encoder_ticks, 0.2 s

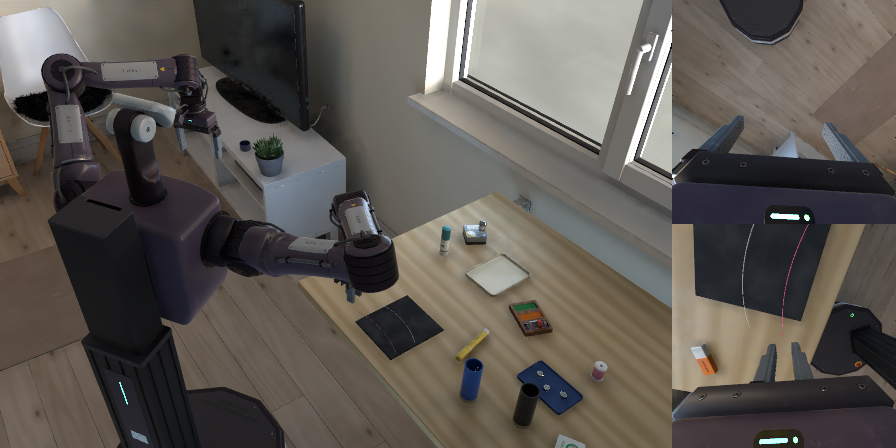R joints 30 109 -37 136 -74 7 50, 289 -382 821, 0 0 -100, -97 24 0, 20. L joints 145 28 -130 99 -75 45 149, 481 175 1015, 0 0 -100, 0 100 0, 110. Torso joints 598. Base. Camera -782 -814 1976, 71 32 -62, 40 -92 -1
2385,3286,1626,3593,1207,2129,2621,20,3703,2367,568,3173,1193,2559,3748,110,598,0,0,2048

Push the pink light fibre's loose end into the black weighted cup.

2383,3287,1622,3593,1213,2123,2618,20,3701,2367,568,3174,1194,2558,3750,110,599,0,0,2048
